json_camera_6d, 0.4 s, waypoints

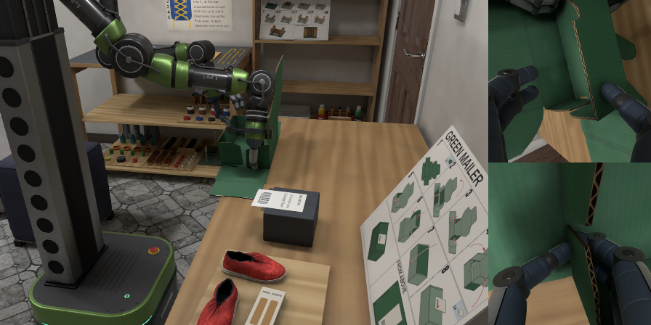R 32 6 1256, 1 78 63, 16 -62 77, 0, tips 0 -5 142, 12 9 147, -12 9 146. L -35 -161 1411, 60 75 -27, -39 58 72, 67, tips 0 43 145, 12 -41 147, -12 -41 147. Base. Camera 1378, -1 -90 -44
{"right": {"position": [0.032, 0.006, 1.256], "rotation": [-0.987, -0.096, 0.130, 0.161, -0.619, 0.769], "gripper": 0.000, "thumb": [0.000, -0.005, 0.142], "index": [0.012, 0.009, 0.147], "middle": [-0.012, 0.009, 0.146]}, "left": {"position": [-0.035, -0.161, 1.411], "rotation": [-0.694, 0.327, -0.641, -0.392, 0.575, 0.718], "gripper": 0.067, "thumb": [0.000, 0.043, 0.145], "index": [0.012, -0.041, 0.147], "middle": [-0.012, -0.041, 0.147]}, "base": [0.000, 0.000, 0.000]}

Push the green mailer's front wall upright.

{"right": {"position": [0.028, 0.016, 1.260], "rotation": [-0.986, -0.110, 0.124, 0.166, -0.612, 0.774], "gripper": 0.000, "thumb": [0.000, 0.004, 0.138], "index": [0.012, -0.005, 0.141], "middle": [-0.012, -0.005, 0.141]}, "left": {"position": [-0.027, -0.162, 1.408], "rotation": [-0.694, 0.327, -0.642, -0.393, 0.575, 0.718], "gripper": 0.065, "thumb": [0.000, 0.042, 0.145], "index": [0.012, -0.041, 0.147], "middle": [-0.012, -0.041, 0.147]}, "base": [0.000, 0.000, 0.000]}
